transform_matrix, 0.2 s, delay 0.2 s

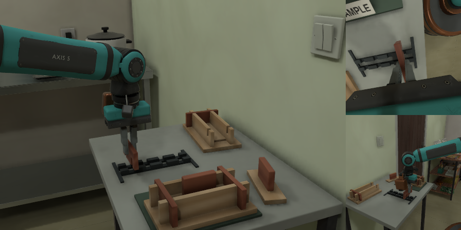R 463 337 65, 0 0 -100, -98 -22 0, 10. Camera 448 -537 473, 14 93 -34, 99 -16 -3
matrix: 0.221 -0.975 -0.001 0.463 -0.975 -0.221 -0.002 0.337 0.002 0.002 -1.000 0.065; gripper: 0.010

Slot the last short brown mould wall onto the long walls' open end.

matrix: 0.613 -0.790 -0.027 0.550 -0.790 -0.613 -0.017 0.369 -0.003 0.032 -0.999 0.104; gripper: 0.000
